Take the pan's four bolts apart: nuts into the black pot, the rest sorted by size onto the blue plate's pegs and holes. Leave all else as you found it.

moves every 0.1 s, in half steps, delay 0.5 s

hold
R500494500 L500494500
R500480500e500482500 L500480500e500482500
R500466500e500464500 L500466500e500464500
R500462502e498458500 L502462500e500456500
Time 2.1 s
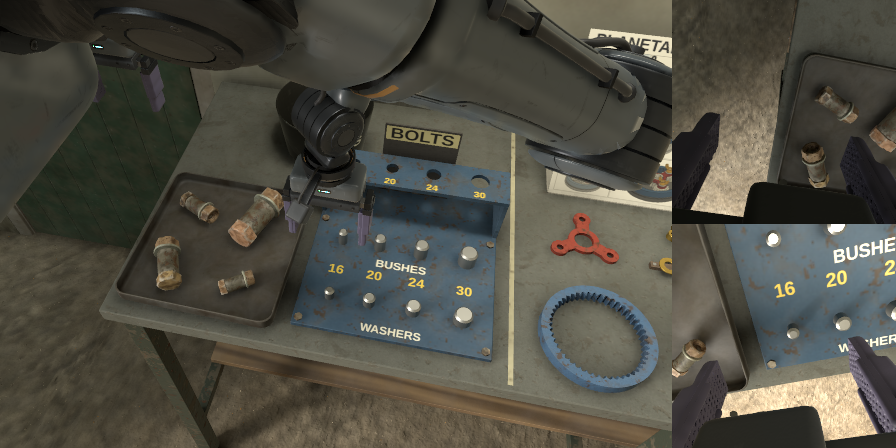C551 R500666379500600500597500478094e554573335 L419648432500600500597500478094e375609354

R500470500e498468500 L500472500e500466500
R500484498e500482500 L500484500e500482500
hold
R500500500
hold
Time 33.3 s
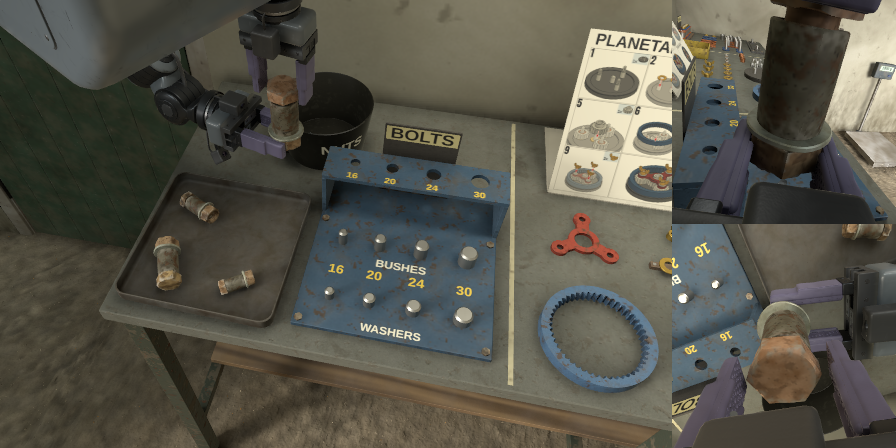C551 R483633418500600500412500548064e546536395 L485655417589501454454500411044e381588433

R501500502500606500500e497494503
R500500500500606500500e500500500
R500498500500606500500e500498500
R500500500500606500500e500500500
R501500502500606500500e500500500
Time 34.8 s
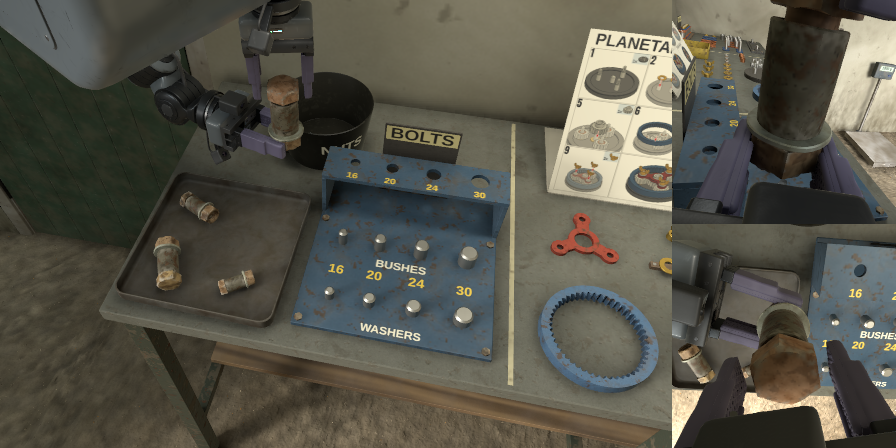C551 R483633418500600500600500504064e547539394 L485655417589501454454500411044e381588433

hold
hold
hold
R500498500500454500500
R500498500500410500500e495470510
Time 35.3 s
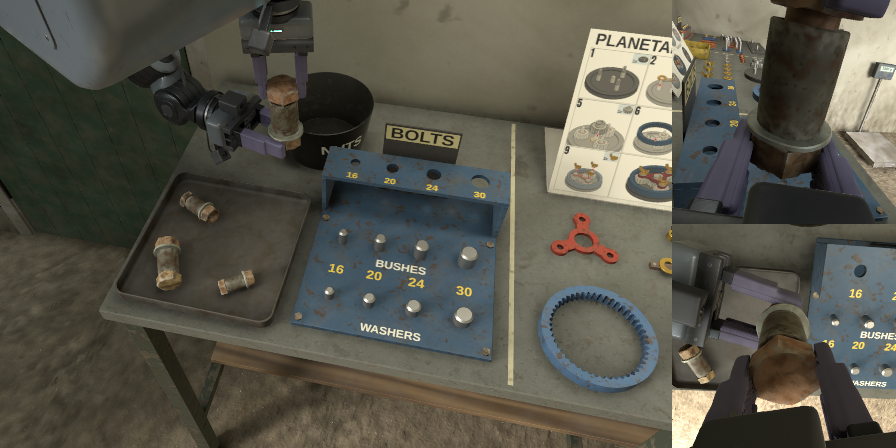C551 R483633419500600500600500505046e547539394 L485655417589500454454500411044e381588433

R500498500500396500500
R500498500500394500500
R500498500500394500500e488462513
R501498502499394498500
R501498502499394498500e493488505
R502500499499394498500
R502500499499394498500e500500500
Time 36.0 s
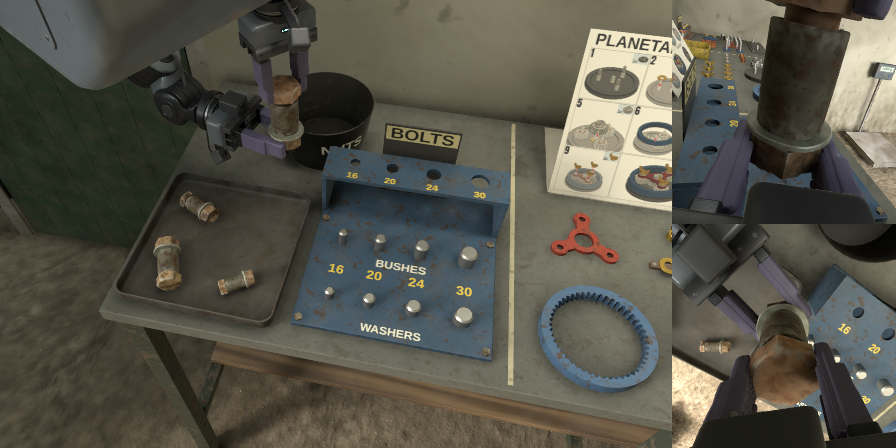C551 R483633419500600501578500563046e546534396 L485655417589501455455500411044e381588432

R503500501499394498500e500502500
R503500501499394498500e500502500
R503498501499392498500e498502501
R500500500499392498500e498502501
R500500500499394498500e494502502
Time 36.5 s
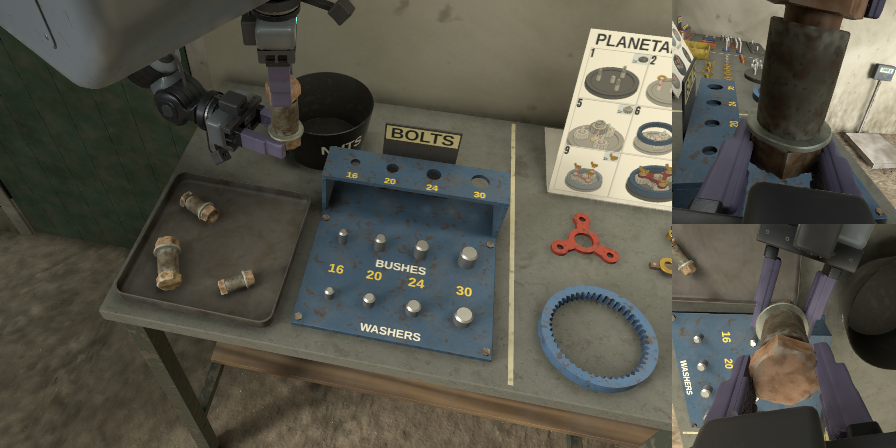C551 R483633419500600501489499599046e544527398 L485655417589500455455499411044e381588432

R501500502499394498500e493498503
R503500501499394498500e496498501
R503500501501394497500e491492505
R502500499501394497500e493494505
R501498502501394497500e493500503
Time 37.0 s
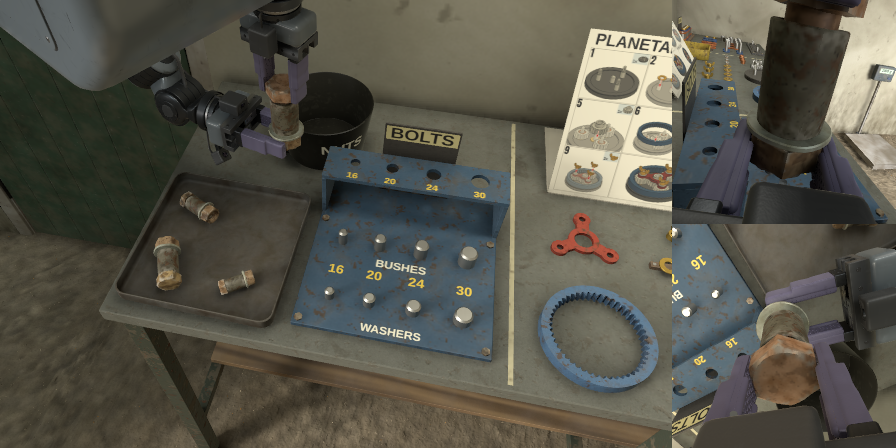C551 R483632418499600500410499543046e545528397 L485655417589500455455499411044e381588432

R501498502501394497500e496504501
R501500502499394498500e491496505
R500500500499392498500e496504501
R501498502501392497500
R503500501501394497500e496498501
